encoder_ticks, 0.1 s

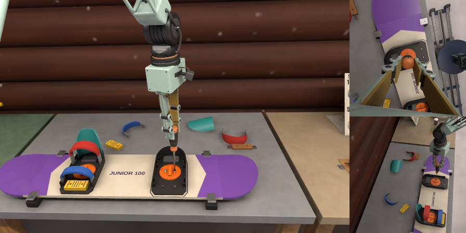R joints 26 27 113 -5 41 90, 620 -316 241, -4 -5 -100, -92 39 1, 32. Torso joints 145. Camera -92 -367 717, 86 5 -51, 4 -100 -3
2349,2356,3334,1990,2510,3074,32,145

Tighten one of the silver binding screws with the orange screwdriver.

2351,2360,3327,1996,2522,3311,17,145
